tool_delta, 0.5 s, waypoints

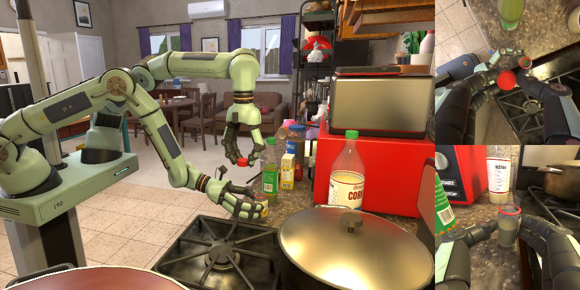R 115 442 810, 90 26 -35, -36 0 -93, 38, tips 0 -30 176, 15 30 178, -15 31 177. L 73 294 839, 0 100 0, 75 1 -67, 29, tips 0 27 177, 15 -24 178, -15 -25 178. Camera 497, -1 28 96, 100 3 0

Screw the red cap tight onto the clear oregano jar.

R498500494500500500485t500524491i500480494m500482495 L499502508500500500485t500495499i500504499m500503499
